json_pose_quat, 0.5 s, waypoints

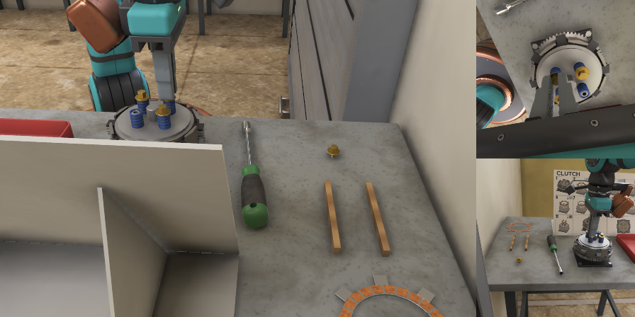R 543 203 115, 0 0 -100, 100 -9 0, 9. Camera 1064 284 391, -79 2 -61, 3 100 0
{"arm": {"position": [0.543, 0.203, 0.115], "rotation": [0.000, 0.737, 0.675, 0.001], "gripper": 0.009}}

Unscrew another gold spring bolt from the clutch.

{"arm": {"rotation": [-0.001, 0.223, 0.975, -0.001], "gripper": 0.000}}
